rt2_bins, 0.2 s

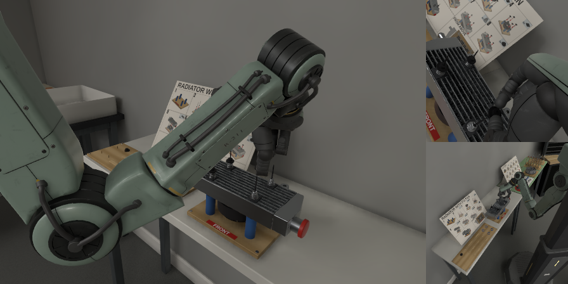R 463 274 177, 0 0 -100, 15 99 0, 6, tips 22 38 129, 24 71 131, 8 53 78, -13 50 69. Base. Camera 384 -228 445, -5 92 -39, 100 7 4

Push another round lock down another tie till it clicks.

0 128 128 128 128 128 126 255 128 128 128 128 128 128 128 128 128 128 128 128 128 128 128
